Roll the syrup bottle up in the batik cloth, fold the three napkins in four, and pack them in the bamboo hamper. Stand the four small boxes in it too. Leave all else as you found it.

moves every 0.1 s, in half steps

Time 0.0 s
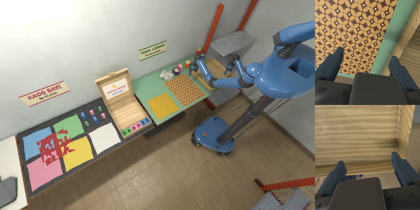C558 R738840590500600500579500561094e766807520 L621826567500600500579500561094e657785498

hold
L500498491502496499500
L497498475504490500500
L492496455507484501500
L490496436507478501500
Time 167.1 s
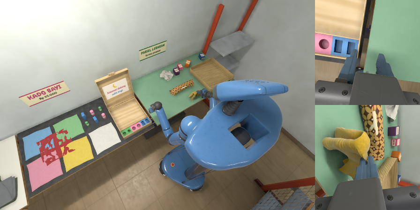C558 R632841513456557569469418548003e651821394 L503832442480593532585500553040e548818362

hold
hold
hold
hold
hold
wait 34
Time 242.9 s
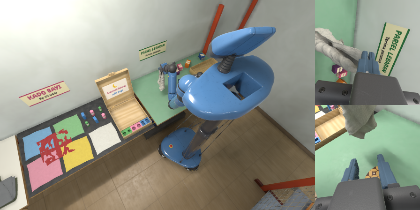C558 R575818526412547500500500600040e652799450 L519765520459565565466424555002e551792436

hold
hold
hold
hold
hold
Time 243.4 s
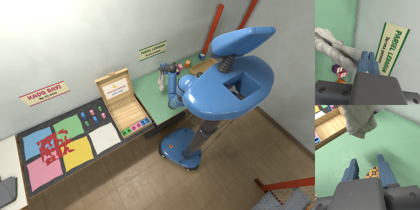C558 R575818526412547500500500600040e652799450 L519765520459565565466424555002e551792436

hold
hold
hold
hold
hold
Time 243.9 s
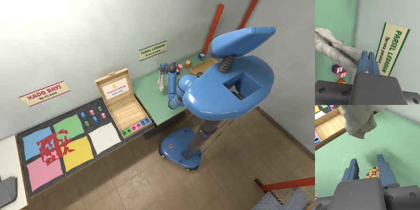C558 R575818526412547500500500600040e652799450 L519765520459565565466424555002e551792436

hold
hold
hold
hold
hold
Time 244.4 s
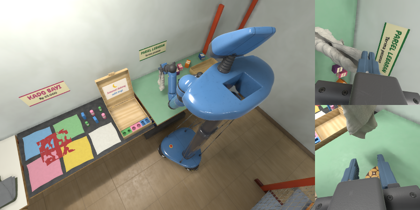C558 R575818526412547500500500600040e652799450 L519765520459565565466424555002e551792436

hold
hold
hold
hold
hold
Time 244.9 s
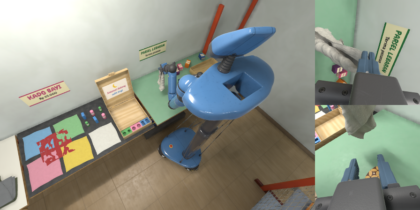C558 R575818526412547500500500600040e652799450 L519765520459565565466424555002e551792436

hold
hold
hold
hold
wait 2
L500500500497504504500
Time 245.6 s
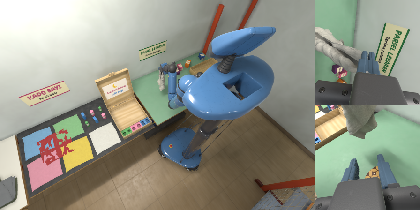C558 R575818526412547500500500600040e652799450 L519765520459565565466424555002e551792436

L500500500493510510500
L500502500489516514500
L500502500488518517500
L498502501485522520500
L498502501484524523500
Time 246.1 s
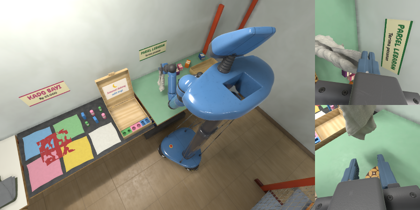C558 R575818526412547500500500600040e652799450 L519765521460565564482426564002e551791437

L500502500484524523500
L500502500484524523500
L501502502484524523500
L501502502484524523500
L500502500483524521500
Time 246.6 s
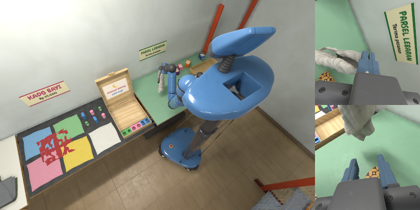C558 R575818526412547500500500600040e652799450 L519766521460566564517437576002e551791437

L498502501483524521500
L498502501484524523500
L500504500484524523500
L500504500484524523500
L500502500484524523500
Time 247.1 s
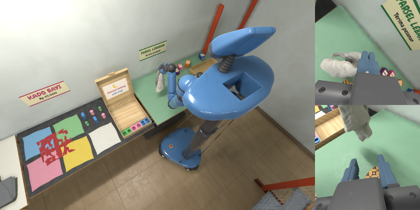C558 R575818526412547500500500600040e652799450 L518767521460567563546456577002e551791437

L500502500483524521500
L498502501483526521500
L498502501484526523500
L500502500486526522500
L500502500485524520500
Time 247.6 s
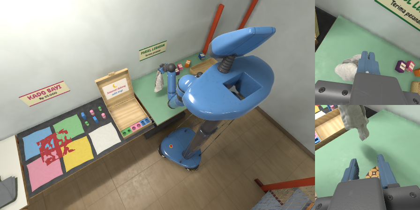C558 R575818526412547500500500600040e652799450 L518768522461568562571479567002e551791437

L498502501483524521500
L499502503484526523500
L501502502486526522500
L500502500486524522500
L498502501486524522500
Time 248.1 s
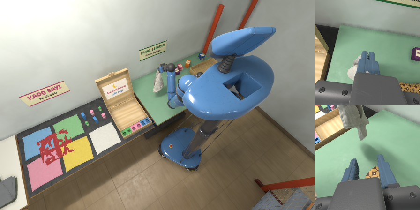C558 R575818526412547500500500600040e652799450 L518769522462569561587504549002e550791438

L498502501483526521500
L500502500483526521500
L500502500486524522500
L500502500486524522500
L500502500485524520500
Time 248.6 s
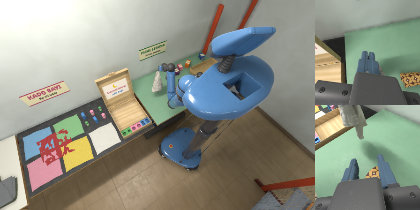C558 R575818526412547500500500600040e652799450 L518769522462570561592528525002e550791438

L498502501486522518500
L498500501489516514500
L500500500493512510500
L500500500496506506500
L500500500499502503500
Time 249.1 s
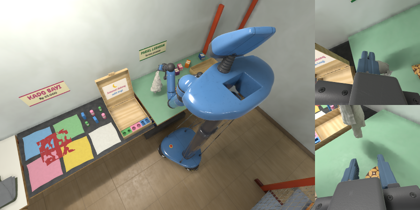C558 R575818526412547500500500600040e652799450 L518770522462571560591541509002e550791438

hold
hold
hold
hold
hold
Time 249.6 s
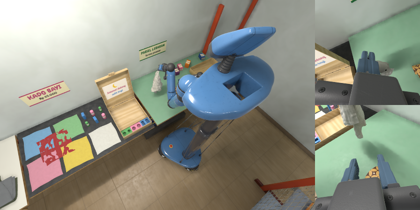C558 R575818526412547500500500600040e652799450 L518770522462570560591541509002e550791438

hold
hold
hold
hold
hold
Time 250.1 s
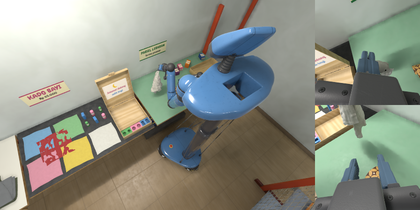C558 R575818526412547500500500600040e652799450 L518770522462570560591541509002e550791438

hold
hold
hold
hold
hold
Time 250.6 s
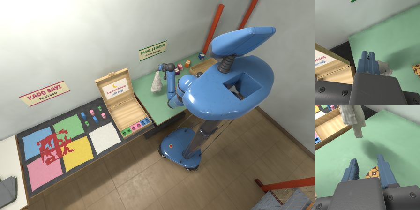C558 R575818526412547500500500600040e652799450 L518770522462570560591541509002e550791438

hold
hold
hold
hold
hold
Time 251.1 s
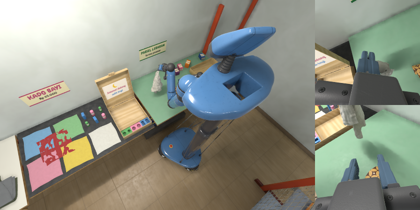C558 R575818526412547500500500600040e652799450 L518770522462570560591541509002e550791438

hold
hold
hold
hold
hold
R493500508501494502500
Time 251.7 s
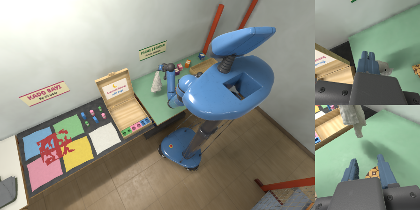C558 R575818526412547500500500600040e652799450 L518770522462570560591541509002e550791438

R483500517499488503500
R475500527499482503500
R469500537500478504500
R463498544500474504500
R460498546500472504500
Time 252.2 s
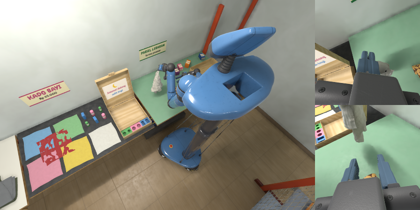C558 R569818533411544486485500599040e646798468 L518770522462570560591541509002e550791438

R460498543500474504500
R465498539499476503500
R474498530499482503500
R483500521499488503500
R493500508
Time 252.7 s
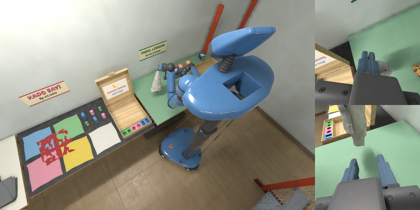C558 R559818543415540466462500593040e637793489 L518770523462570560591541509002e550791438

R498498501500498500500
hold
hold
hold
hold
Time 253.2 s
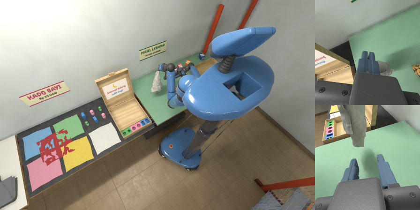C558 R559817544415540465462500592040e637793490 L518770522462570560591541509002e550791438

hold
hold
R492500493499496503500
R483500483497490504497
R475502474496484506500
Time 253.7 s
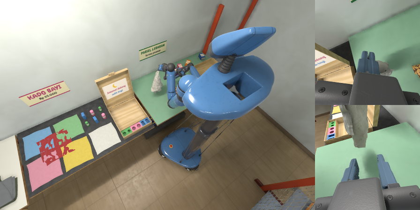C558 R558818543416539463460500591040e636792490 L518770522462570560591541509002e550791438

R467502467493478510500
R461502463492474511500
R458502462492472511494
R459502460492472511500
R459502460492474511500
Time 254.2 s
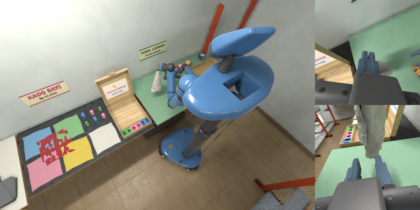C558 R546818532425527440438501578031e628787498 L518770522462570560591541509002e550791438

R462504462493474510500
R464502466493476510497
R472500473494482507500
R483500482497488504500
R491500491499494503500
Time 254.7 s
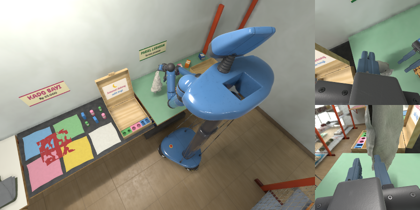C558 R538819524436518425424500565028e617779506 L517770522462570560591541509002e550791438

R498500496
hold
hold
R493500499499500498504
R483502497
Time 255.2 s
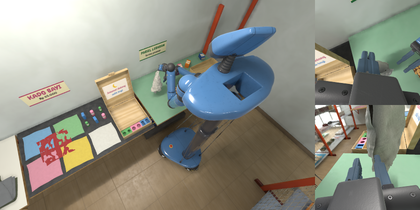C558 R537819524437517425423500564028e616778507 L518770522462570560591541509002e550791438

R479504492
R480504485
R479504479
R479504474
R483504477
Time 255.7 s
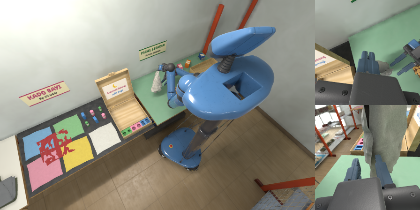C558 R532820520437518424423501564032e613777506 L518770522462570560591541509002e550791438

R487504482
R493502490
hold
R500500500
hold
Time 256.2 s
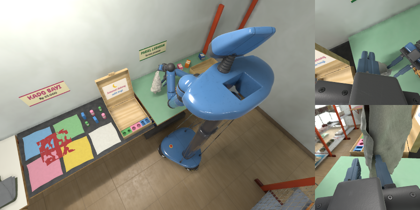C558 R529821517437518424423500564032e612778504 L518770522462570560591541509002e550791438

hold
hold
hold
hold
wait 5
R497500499500500500491
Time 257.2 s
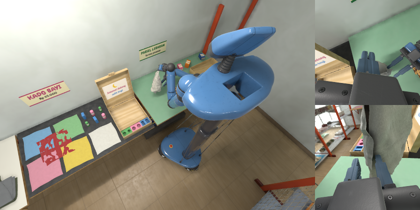C558 R529821517437518425423500564032e612778504 L518770522462570560591541509002e550791438

R495500498500500500482
R493500499
R493500503501500502476
R492498506
R492498506
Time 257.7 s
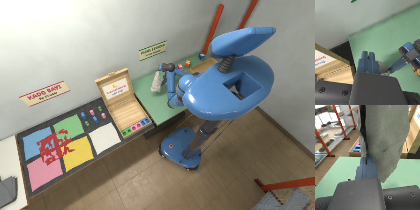C558 R527821517437517425423500564002e610775506 L518770522462570560591541509002e550791438

R494500505
R494500505
hold
hold
hold
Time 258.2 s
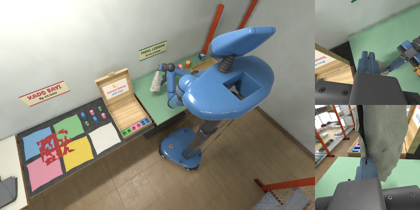C558 R526821519437517425423500564002e608772509 L518770522462570560591541509002e550791438

hold
hold
hold
hold
R505498502503502496500 L499498498503496496500
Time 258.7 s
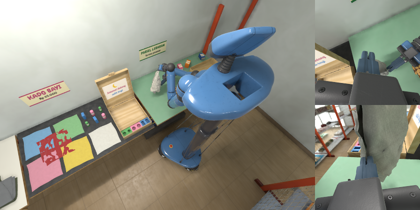C558 R526821518437517425423500564002e608772509 L518770522462570560591541509002e550791438

R511494504509504496500 L496500495506490493500
R518490505514506493500 L494500492507484488500
R522488505518510491500 L493500490509478482500
R525486506520512491500 L492500488511476481500
R526484508521512492500 L490502487513474481500
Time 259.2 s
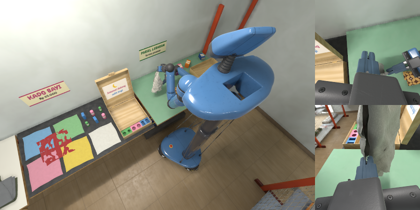C558 R531819520433533433428496570002e619785498 L516770521461571559592528527002e550791437

R523484507523512492500 L489504485512474479500
R520484506522512490500 L487504486512472479500
R519482507522512490500 L487506486514472478500
R518482505522512490500 L486506484514474478500
R517482503522512490500 L488506484512474479500
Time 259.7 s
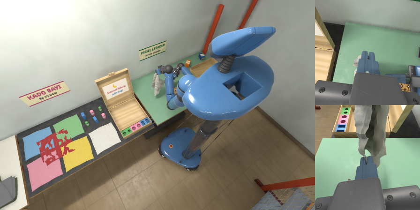C558 R537814522430552450436487576002e626791488 L512772517461572558585504552002e548792435

R513480500523512492500 L487506482512472479500
R512480501524512491500 L485506483512472479500
R512480501524512489500 L484508481512474479500
R511478499522512490500 L484510479512474479500
R512478497522512490500 L481510478514472478500
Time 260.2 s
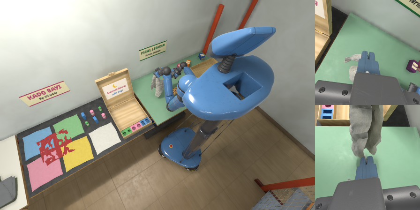C558 R541808522432568473444475579002e630794481 L508774511461573556565479573002e547793431

R511478499522512490500 L480512476514472478500
R511476499522512490500 L482514475512474479500
R509476500522512490500 L483514477512474479500
R509478500524512489500 L483514477512474479500
R508478503524512489500 L483514477512472479500
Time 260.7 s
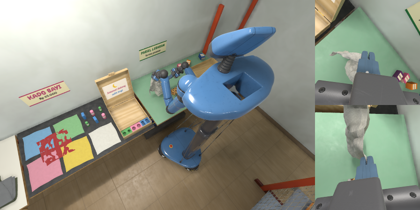C558 R544802522438578497450464579002e631795477 L502778505462574555538458583002e547795426

R506478504522512490500 L484514479512472479500
R504480503522512490500 L486516480512474479500
R502480504524512489500 L487516482513474481500
R502480504524512489500 L489514481513472481500
R502482504522514490500 L489514481514472478500
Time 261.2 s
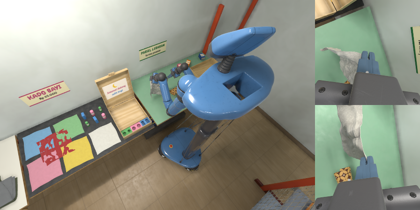C558 R544797523446582518454453575002e628795474 L499782500463575554510445583002e547796420

R499482503523514492500 L489516481514474478500
R498482501524512491500 L490516483512474479500
R498482501524512489500 L490518483512472479500
R498482501522512490500 L491518485512474479500
R496484500522512490500 L493516486513476481500
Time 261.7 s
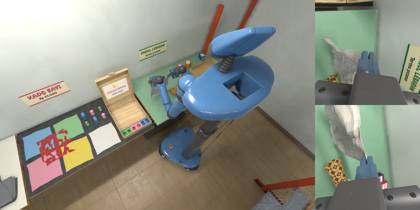C558 R544792524458580542458442570002e625795471 L496787495465576554477437574002e548797415

R496486500520510491500 L494516487511476481500
R497488499514508493500 L495512489508482485500
R499492498511506495500 L497508493507488490500
R500496500 L500504496
L502500499499498498500
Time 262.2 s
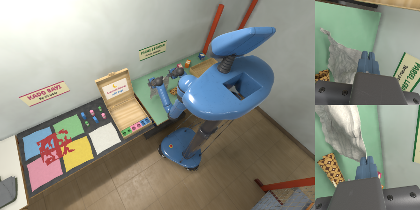C558 R543790524466577554459436565002e622794469 L495790493466576555460435565002e550798412

hold
hold
hold
hold
L499500498
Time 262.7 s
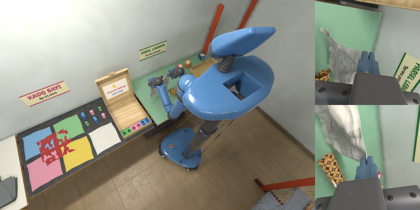C558 R543790524466577554459436565002e622794469 L495790493466577554459436565002e550798413

hold
hold
hold
hold
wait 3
R500498500 L500496500503502501500
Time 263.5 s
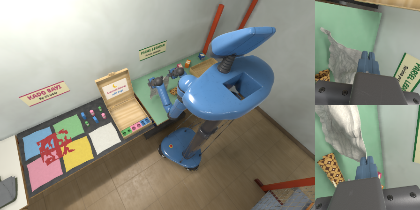C558 R543790524466577554459436565002e622794469 L495790493466577554460436565002e550798413

R503494501501500502500 L497494499503506501500
R504490503503500501500 L496490497503510501500
R504488503503500501500 L496486497505514502500
R503486501504500503500 L494486496505516502500
R503486501 L494486496503518501500
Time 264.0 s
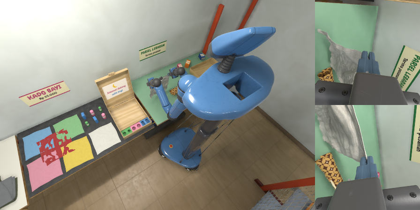C558 R544787524465575556460434563002e622794469 L494787492472574561468433567002e549798412

R505486502504500503500 L494486496504518503500
R506486504 L494486496505518502500
R506486504503502501500 L496486495505516502500
R506486504503502501500 L496486495505514502500
R504490505 L494490496504512503500
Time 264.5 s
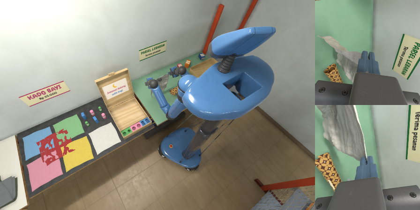C558 R545783525463573557461432562002e621794470 L493783492481571568480429568002e546797412

R504494505 L494494496501508502500
R506496504502502499500 L494496496
hold
hold
R504500505502502499500
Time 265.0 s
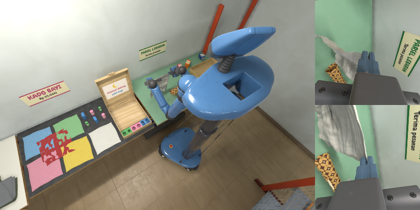C558 R545782525463573557461432562002e621794470 L493783492483570569483429568002e545797413

hold
hold
hold
hold
hold
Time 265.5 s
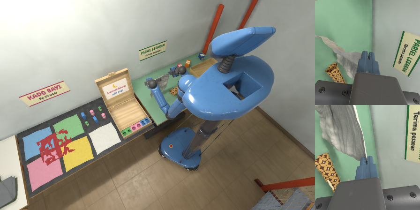C558 R545783525463573557461432562002e621794470 L492783492483570569482429568002e545797413

hold
hold
hold
hold
hold
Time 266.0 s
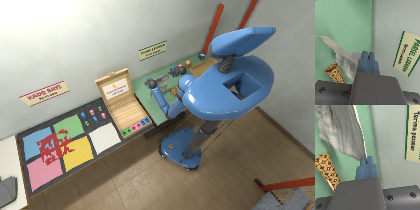C558 R545783525463573557461432562002e621794470 L493783492483570569482429568002e545797413

hold
R503490501 L499490498
R500480500 L502480499
R500476500 L503476501
R497480499 L503478501
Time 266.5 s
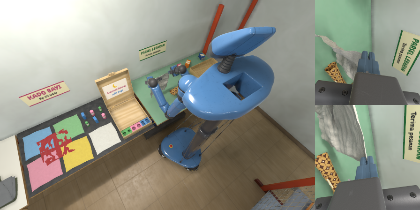C558 R544779524463573558461432562002e619793470 L493779492483570569482429568002e543797415

R497488499 L501486502
R500494500
hold
hold
hold
hold
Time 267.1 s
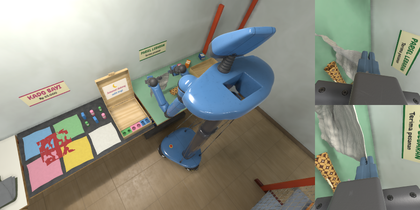C558 R544777524463573558461432562002e617792471 L493778492482571569482429568002e542796416

hold
B497500500
B487500500
B472500499
L507494490 B458500499
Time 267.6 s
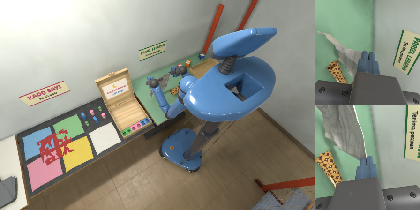C558 R546779521464574557461432562002e620792466 L495779490483571568482430569002e545796411

B448500499
R512490483 B442501498
B440501498
B443500498
B450500499
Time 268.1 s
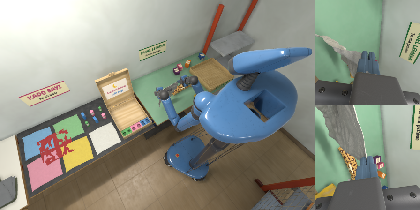C558 R567777490464573558462431562002e637792440 L516777458483570569483429568002e562796385

B459500499
B471500499
B485500500
hold
hold
